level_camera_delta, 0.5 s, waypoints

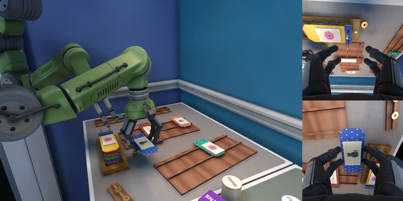R -44 311 525, 1 100 0, -89 1 -46, 53, tips 18 -35 146, 18 34 146, -18 34 146, -18 -35 146. L -180 279 666, 31 94 13, -38 0 92, 67, tips 18 39 147, 18 -44 146, -18 -39 147, -18 40 147. Base. Camera 386, -2 31 95, 100 5 0

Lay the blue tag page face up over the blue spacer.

R387468562500510501485t500502500i500497500m500497500r500504499 L544533697494472510496t500501500i500504501m500500500r500500500 B500500500
